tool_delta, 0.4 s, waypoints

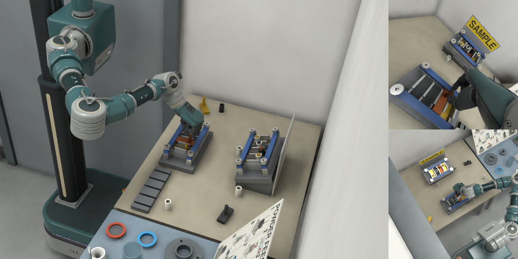R 42 1072 1311, -7 100 1, 97 7 -23, 0, tips 15 36 124, 16 58 125, 6 45 63, -10 43 56, -22 42 51. Base. Camera 1170, 3 63 78, 100 -5 0

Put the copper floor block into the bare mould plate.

R500501524500500499499t500515495i502486495m500500500r500500500l500500500 B500500500
